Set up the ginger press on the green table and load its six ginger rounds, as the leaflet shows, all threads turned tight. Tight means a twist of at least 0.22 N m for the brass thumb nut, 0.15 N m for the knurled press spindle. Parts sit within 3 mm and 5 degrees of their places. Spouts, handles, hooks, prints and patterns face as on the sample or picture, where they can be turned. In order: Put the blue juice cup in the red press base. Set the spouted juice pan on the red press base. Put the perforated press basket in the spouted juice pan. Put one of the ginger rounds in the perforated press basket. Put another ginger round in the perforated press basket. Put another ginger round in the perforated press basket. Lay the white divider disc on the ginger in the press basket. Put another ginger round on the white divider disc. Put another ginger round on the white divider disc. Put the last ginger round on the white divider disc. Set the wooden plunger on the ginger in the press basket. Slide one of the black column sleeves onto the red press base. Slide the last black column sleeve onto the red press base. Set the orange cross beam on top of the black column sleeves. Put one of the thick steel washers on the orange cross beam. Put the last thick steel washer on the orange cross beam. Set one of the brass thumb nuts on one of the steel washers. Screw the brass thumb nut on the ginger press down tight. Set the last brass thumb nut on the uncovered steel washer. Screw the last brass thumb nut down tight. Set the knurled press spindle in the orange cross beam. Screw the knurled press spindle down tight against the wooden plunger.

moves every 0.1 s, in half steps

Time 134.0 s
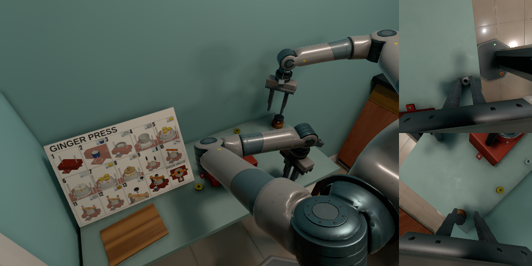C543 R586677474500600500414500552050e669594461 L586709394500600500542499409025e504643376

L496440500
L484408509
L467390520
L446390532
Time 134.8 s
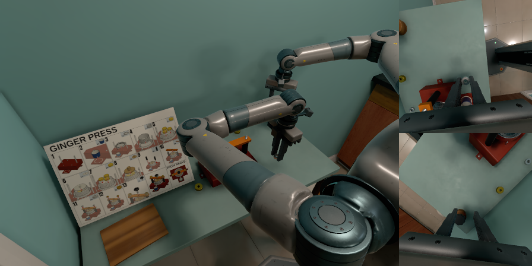C543 R586677474500600500414500552050e669594461 L570679406501600499542499409025e491621376

L403432564
L404432562
L407436559
L416444553e469436482
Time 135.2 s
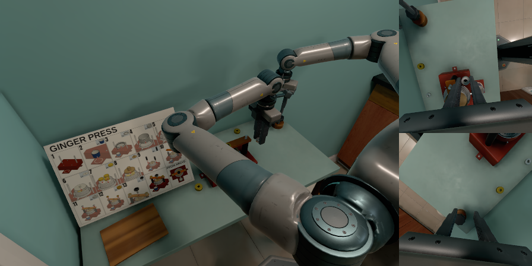C543 R586677474500600500414500552050e670594461 L552667418501600499542499409025e482612372

L426458547e474436484
L446486532e486462491
R500498496 L467512520e490500491
L484522509
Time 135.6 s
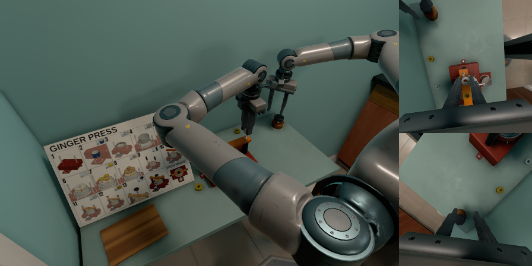C543 R586677474500600500414500552050e670594461 L542664425501600499542499409025e479604369

L494514502
L499506498
hold
hold
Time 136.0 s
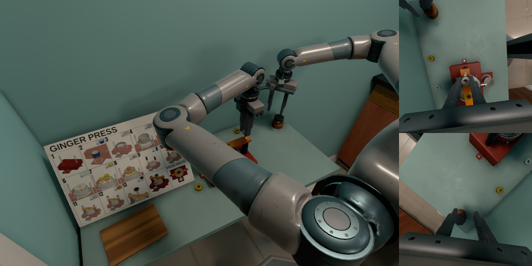C543 R586677474500600500414500552050e670594461 L541666426500600500542499409025e479606369

hold
L508504499
L516512502
L516518502
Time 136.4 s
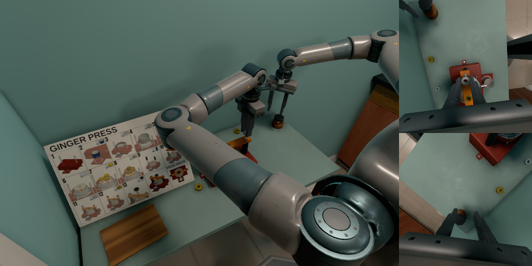C543 R586677474500600500414500552050e670594461 L543667427500600500542499409025e479606370

L509516501
L504516499
L500518496
L500522496
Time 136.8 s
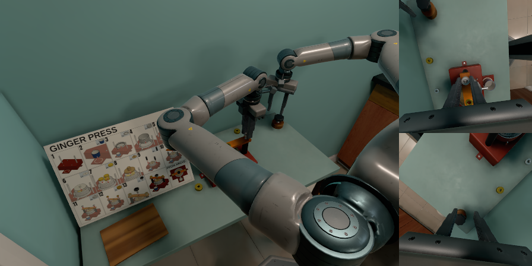C543 R586677474500600500414500552050e670594461 L544671427500600500542499409025e480608370

L500526496
L501520497
L501510497500500500511
hold
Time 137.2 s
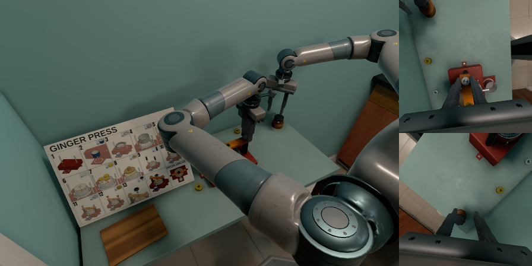C543 R586677474500600500414500552050e670594461 L544674427500600500542499409036e481611370

L499500496
hold
hold
hold
L500494496
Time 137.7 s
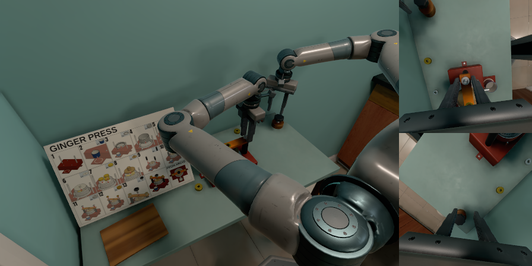C543 R586677474500600500414500552050e670594461 L544674427500600500542499409036e481611370

L499472496
L496448500501504502500
L478444511501516502500
L462458524499532503500
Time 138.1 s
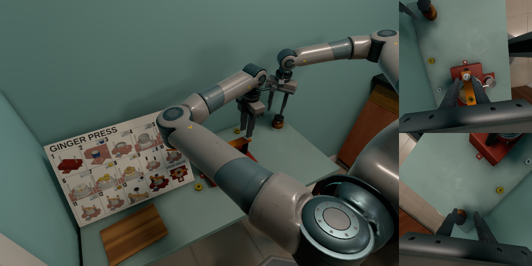C543 R587677474500600500414500552050e670594461 L542667428499600500537500407036e480607371

L445480535500540504500
L436494540500544504503
L435506541500544506500
L436512540500544506500
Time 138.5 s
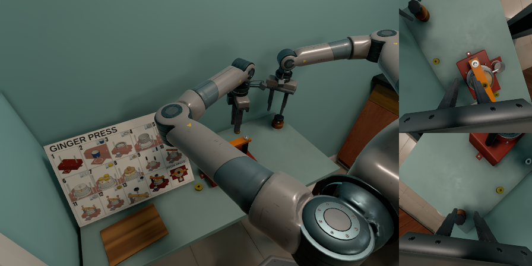C543 R586677474500600500414500552050e670594461 L531666436497600500510500401039e480604370

L440520539500544506500
L442528538500544506500
L445538535500546506500
L447546534502546506500
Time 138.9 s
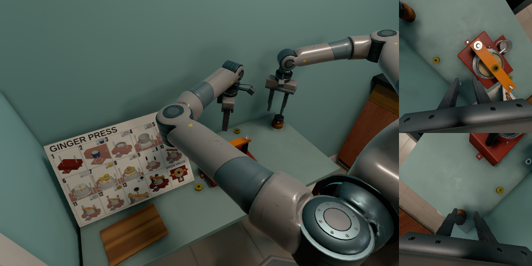C543 R587677474500600500414500552050e670594461 L521672444493600501482499402039e480605370

L450550531502544506500
L454554529504544505500
L457556528504544505500
L459556527504544505500
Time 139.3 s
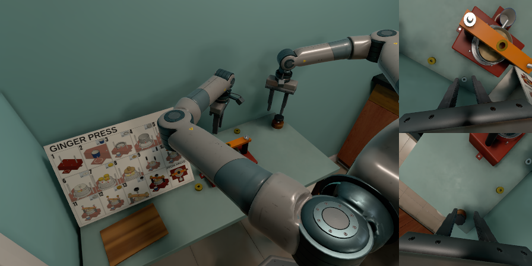C543 R586677474500600500414500552050e670594461 L512682450491600504456500410039e480609370

L459558527504544505500
L459558527504544505500
L465560525504546505500
L471562520504544505500
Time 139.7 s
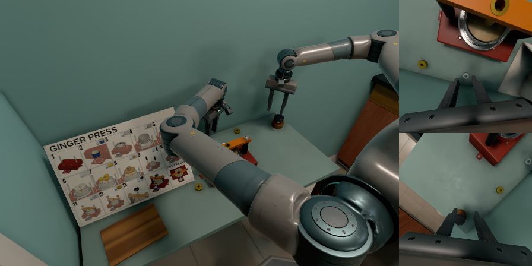C543 R586677474500600500414500552050e670594461 L505694455491599508433500426039e481614370

L480556514504534505500
L488546507503522503500
L494530500
L497516499
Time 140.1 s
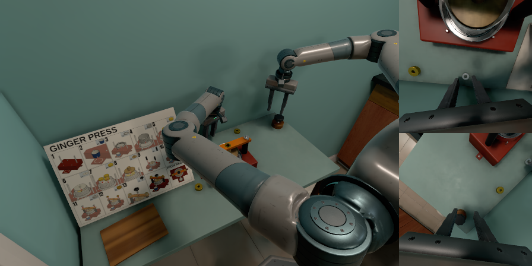C543 R586677474500600500414500552050e670594461 L503702457490599511423500436039e482619370

hold
hold
hold
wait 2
L498512494
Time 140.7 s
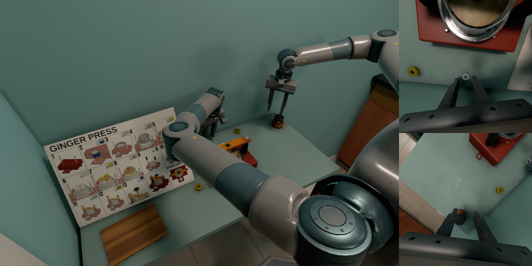C543 R586677474500600500414500552050e670594461 L503702457490599511423500436039e482620370

L498526494
L498534494
L499528496
L499518496
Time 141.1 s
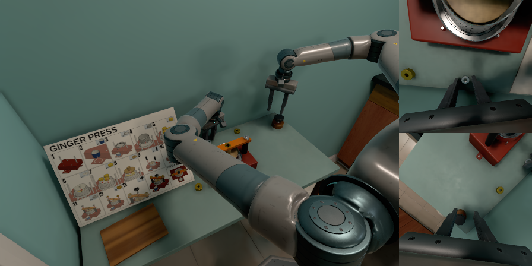C543 R586677474500600500414500552050e670594461 L503708457490599511424500436039e483622370

L499510496
hold
hold
hold
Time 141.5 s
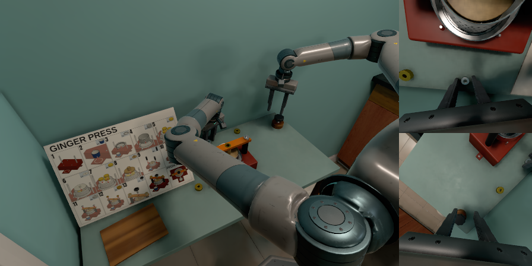C543 R586677474500600500414500552050e670594461 L503709457490599511424500436039e483623370

L501498497500502500484
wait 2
L500498496500500500497
hold
L499498496500500500496
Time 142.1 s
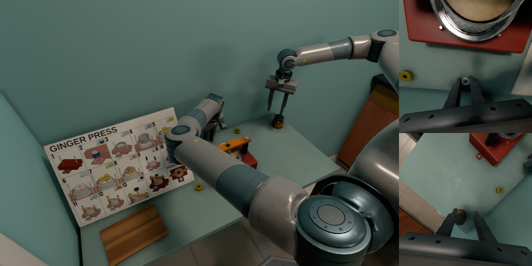C543 R586677474500600500414500552050e670594461 L503709457490599511423500436023e483623370

L499498496502500499508
hold
L500482496500498500500
L500454494
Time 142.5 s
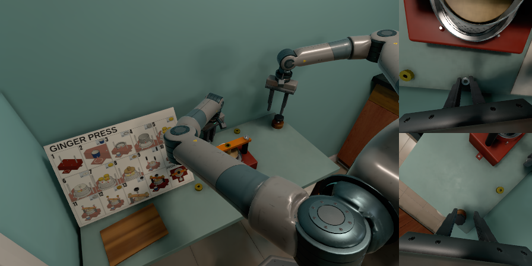C543 R586677474500600500414500552050e670594461 L503708456490599512423500436023e483623369

L499420486500498500500
L497396467500496500500
L498386445
L496392420499496498500
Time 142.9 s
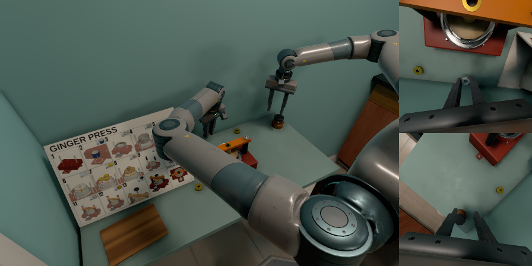C543 R587677474499600500414500552050e670594461 L503690451490599512425500434023e476614366

L495406401499496498500
L495420386497494499500
L495430379497494499500
L495434379497494499500
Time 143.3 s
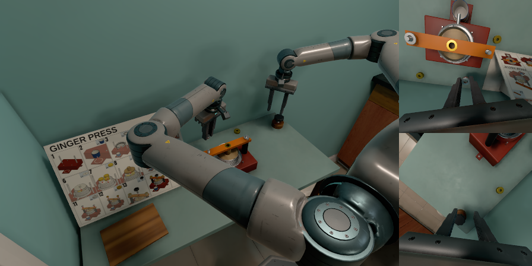C543 R586677474500600500414500552050e670594461 L502676431490599512427501432023e464605353

L496440387
L497446400497496499500
L499456416497496499500
L498468434
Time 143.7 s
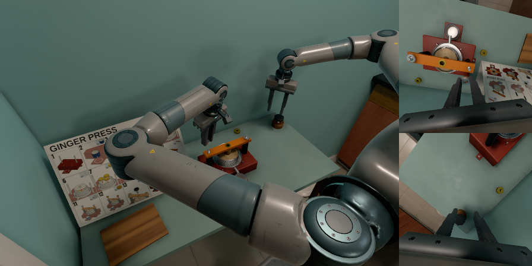C543 R586677474500600500414500552050e670594461 L501666414490599512428501430023e456600341

L499480453
L500492472498498501500
hold
L500500496
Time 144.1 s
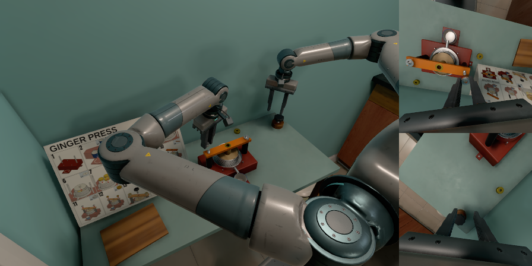C543 R586677474500600500414500552050e670594461 L500665410489599510429500429023e454598337

hold
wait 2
L508508488
L515516483
L515520483
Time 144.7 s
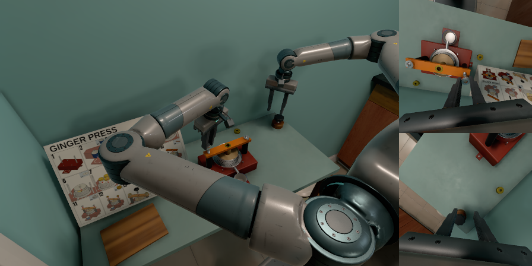C543 R586677474500600500414500552050e670594461 L502666409489599511429500429023e454599337

L509518490
L504516494
L501518497
L501522497
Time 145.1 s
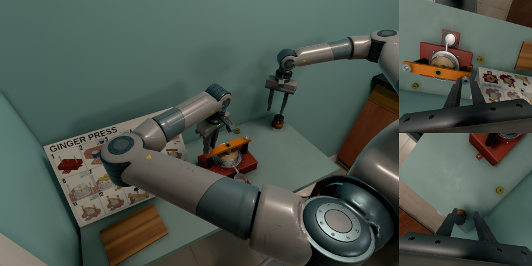C543 R586677474500600500414500552050e670594461 L503670408489599510429500429023e454601337

R497496497499498498500 L501526497
R484492498501490497500 L500520496
R469488497504480499500 L499510498502500499512
R449500497506470498500
